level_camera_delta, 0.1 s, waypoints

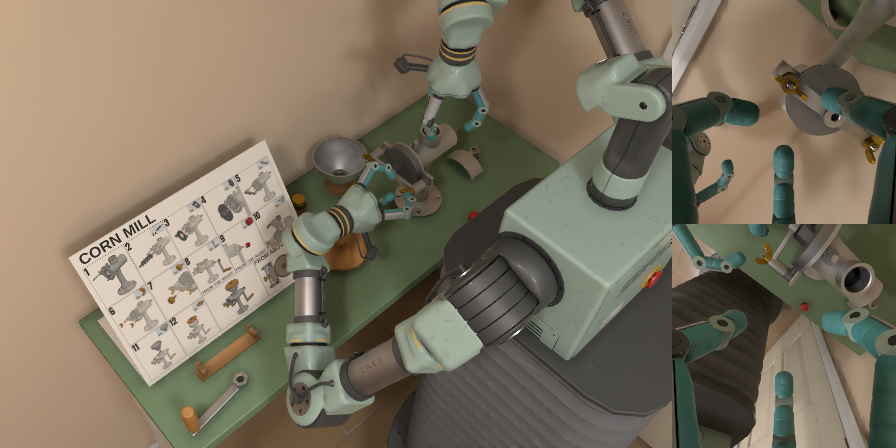R 201 889 934, 0 100 0, 65 0 76, 68, tips 0 -42 146, 37 21 146, -36 21 147. L 125 1042 907, 73 16 66, -36 92 18, 50, tips 0 42 145, 25 -15 133, -24 -14 133. Base. Camera 1227, 0 79 62, 100 0 0

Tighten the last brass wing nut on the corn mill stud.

R500500500500499500501t500500500i500500500m499499500 L503509498529505516491t500492491i497502499m502501500 B500500500
